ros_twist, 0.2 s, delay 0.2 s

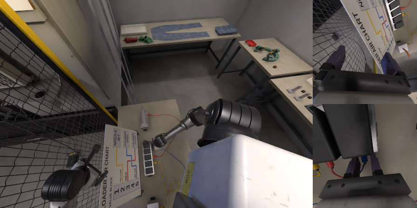R 258 -182 55, 26 13 -96, 53 -85 3, 29. L 434 68 466, 11 -15 -98, -98 14 -13, 94. Base. Camera 186 -61 1024, 19 -46 -87, -92 -39 0

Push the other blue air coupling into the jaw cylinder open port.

right_twist: {linear: {x: -0.155, y: 0.046, z: 0.093}, angular: {x: 0.00, y: 0.00, z: 0.46}}
right_gripper: {position: 0.029}
left_twist: {linear: {x: 0.000, y: 0.000, z: 0.000}, angular: {x: 0.00, y: 0.00, z: 0.00}}
left_gripper: {position: 0.094}
cmd_vel: {linear: {x: 0.000, y: 0.000}, angular: {z: 0.00}}
